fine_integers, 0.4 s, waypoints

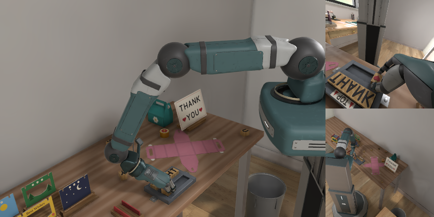R 438 -19 37, -24 -42 -87, -86 51 -1, 15, tips 15 25 124, 15 67 125, 6 44 63. Base. Camera 347 900 811, 9 -89 -45, -100 -9 -3
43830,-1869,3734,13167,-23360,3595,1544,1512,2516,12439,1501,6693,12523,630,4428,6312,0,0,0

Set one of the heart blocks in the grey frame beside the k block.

43884,-1595,3232,13312,-23383,3581,1,1542,3448,12246,1592,5924,12357,627,4432,6305,-4,0,-1
